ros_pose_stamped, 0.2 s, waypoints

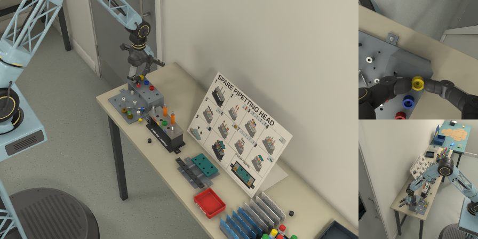R 700 88 72, 0 0 -100, 93 36 0, 18, tips 0 -22 158, 30 124 157, 0 19 160, -30 123 159. Base. Camera -86 -1351 1509, 39 57 -72, 82 -57 0
pose: {position: {x: 0.6996, y: 0.0882, z: 0.0718}, orientation: {x: 0.565, y: 0.825, z: -0.001, w: 0.001}}
gripper: {position: 0.0183}
thumb: {thumb_x: 0.0000, thumb_y: -0.0224, thumb_z: 0.1580}
index: {index_x: 0.0303, index_y: 0.1244, index_z: 0.1573}
middle: {middle_x: 0.0000, middle_y: 0.0192, middle_z: 0.1603}
ring: {ring_x: -0.0303, ring_y: 0.1226, ring_z: 0.1590}
base: {forward: 0.0000, left: 0.0000, turn_left: 0.000}

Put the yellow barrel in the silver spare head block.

pose: {position: {x: 0.6996, y: 0.0882, z: 0.0715}, orientation: {x: 0.565, y: 0.825, z: -0.002, w: -0.001}}
gripper: {position: 0.0017}
thumb: {thumb_x: 0.0000, thumb_y: -0.0164, thumb_z: 0.1540}
index: {index_x: 0.0303, index_y: 0.1204, index_z: 0.1603}
middle: {middle_x: 0.0000, middle_y: 0.0062, middle_z: 0.1533}
ring: {ring_x: -0.0303, ring_y: 0.1216, ring_z: 0.1600}
